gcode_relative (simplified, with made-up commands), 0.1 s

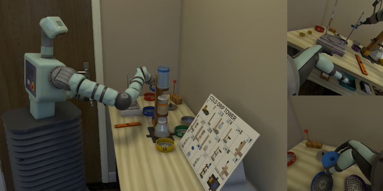R 648 -224 989, 31 53 -79, 85 -52 -1, 39, tips 13 3 105, 13 71 106, 5 38 53. L 334 -22 876, 8 -92 -39, -99 -13 11, 81, tips 13 10 103, 18 -89 104, 3 -90 105. Base. Camera -382 -1583 1570, 53 77 -35, 83 -56 0

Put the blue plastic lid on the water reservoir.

T1 G91 G1 X-6.7 Y-13.1 Z18.8 A0.0 B-0.1 C-1.3 S23.7
